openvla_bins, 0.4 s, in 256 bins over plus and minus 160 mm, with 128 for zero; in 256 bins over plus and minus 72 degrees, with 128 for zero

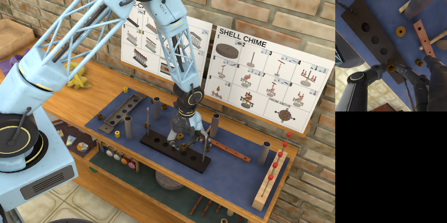R 66 130 1292, -2 72 70, 94 -23 26, 18, tips 0 -22 175, 30 95 176, 0 19 177, -30 95 176. Camera 1078, 1 -72 -70

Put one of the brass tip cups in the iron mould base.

129 137 137 128 128 129 5 128 128 128 128 128 128 128 128 128 128 128 128
